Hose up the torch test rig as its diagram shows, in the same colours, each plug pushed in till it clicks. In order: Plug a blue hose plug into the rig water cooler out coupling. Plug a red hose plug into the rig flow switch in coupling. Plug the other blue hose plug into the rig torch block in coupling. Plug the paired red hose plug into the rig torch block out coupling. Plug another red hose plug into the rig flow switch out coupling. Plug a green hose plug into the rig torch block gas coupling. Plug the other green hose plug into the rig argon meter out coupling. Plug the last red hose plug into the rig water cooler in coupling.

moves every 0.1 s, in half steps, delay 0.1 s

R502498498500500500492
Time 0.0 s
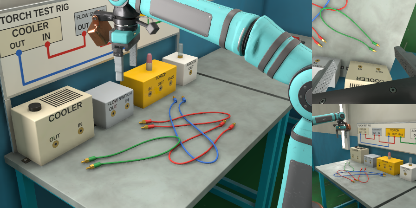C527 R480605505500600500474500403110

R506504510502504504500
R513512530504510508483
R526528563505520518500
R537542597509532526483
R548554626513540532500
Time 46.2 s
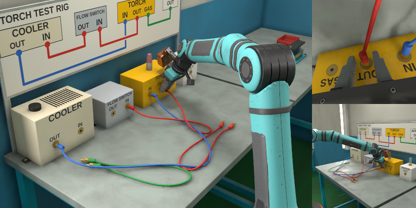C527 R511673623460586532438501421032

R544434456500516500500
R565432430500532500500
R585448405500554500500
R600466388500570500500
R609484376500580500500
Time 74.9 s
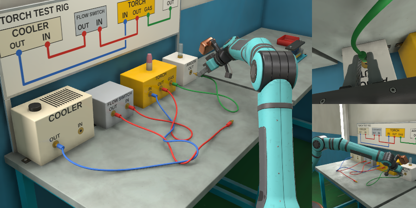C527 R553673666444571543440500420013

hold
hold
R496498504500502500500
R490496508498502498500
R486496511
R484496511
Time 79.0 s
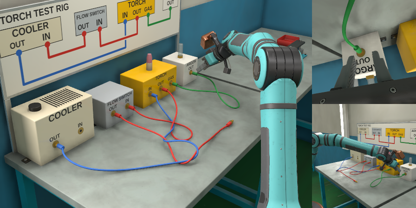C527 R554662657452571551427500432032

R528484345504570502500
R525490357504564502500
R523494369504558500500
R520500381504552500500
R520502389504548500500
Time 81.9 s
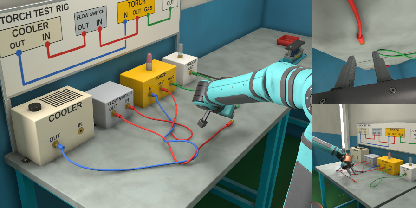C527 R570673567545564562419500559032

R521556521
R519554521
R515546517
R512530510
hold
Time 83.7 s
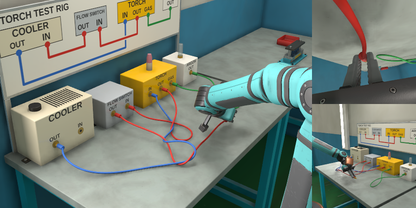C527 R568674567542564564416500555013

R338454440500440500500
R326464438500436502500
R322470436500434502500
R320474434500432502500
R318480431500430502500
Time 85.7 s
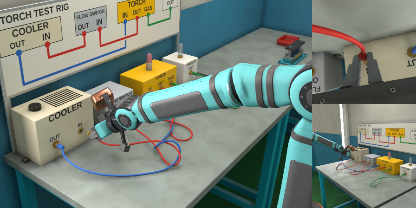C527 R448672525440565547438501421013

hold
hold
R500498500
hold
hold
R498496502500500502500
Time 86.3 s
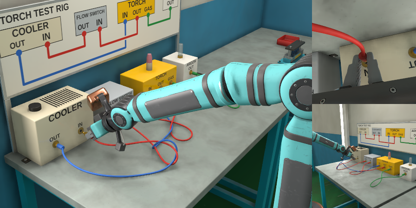C527 R445673527440565547439501421013

R492494508502500504500
R488494512
R486494513
R484496513500500502500
R484496513500500504500
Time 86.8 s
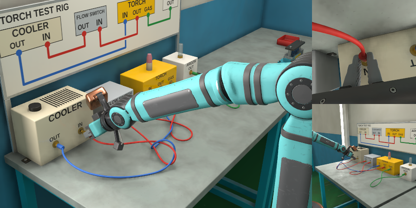C527 R443672529439564547439500421013

R484498513502500504500
R482498513
R477500515504500504500
R477500517
R477500517
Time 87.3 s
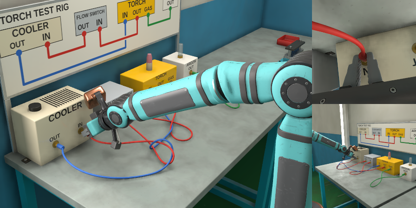C527 R441672530439563547439500421013

hold
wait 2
R490498508
R496498502502498502500
R500496498500498500500
R504496494
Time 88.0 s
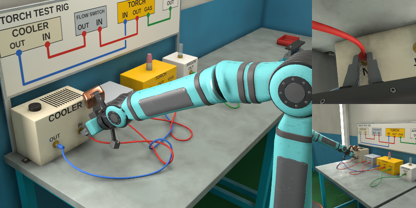C527 R440672531439563547439500421013

R506496494
R504496494500500500500
hold
hold
hold
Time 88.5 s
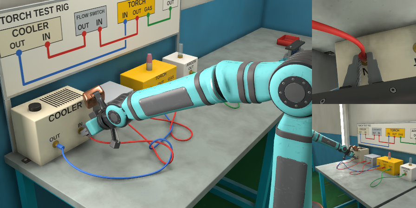C527 R440672531439563547439500421013

hold
R502496498500500500500
hold
hold
hold
R502496498
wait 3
R502496498500500500519
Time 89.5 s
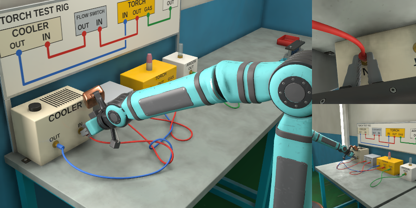C527 R440672531439564547439500421013

hold
hold
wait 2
R508488492
R521470483500500500513
R539446467496500498500
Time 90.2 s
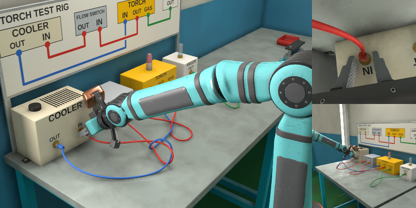C527 R441672531439564547439500421032

R558426454492500492539
R576410441487500484500
R593404427481500475533
R599404421477500469500
R599408421475500467513
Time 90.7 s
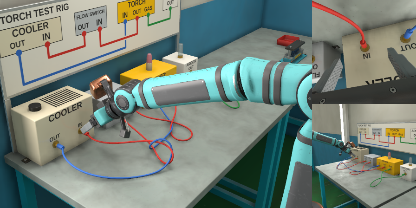C527 R451659523443570543439500421097

R584420433477500469500
R568438446481500475500
R545458466487500484500
R527476481
hold
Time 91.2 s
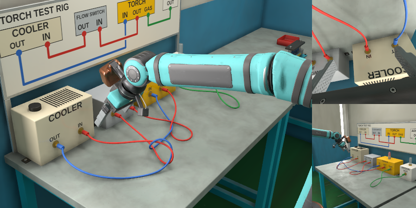C527 R467645510457584533439500421110

hold
R502498498
hold
hold
hold
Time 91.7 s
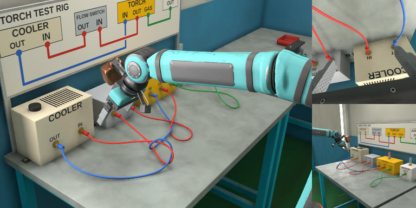C527 R468644510459586531439500421110

hold
hold
hold
hold
hold
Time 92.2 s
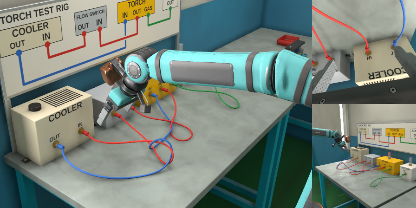C527 R468644510459586531439500421110

done
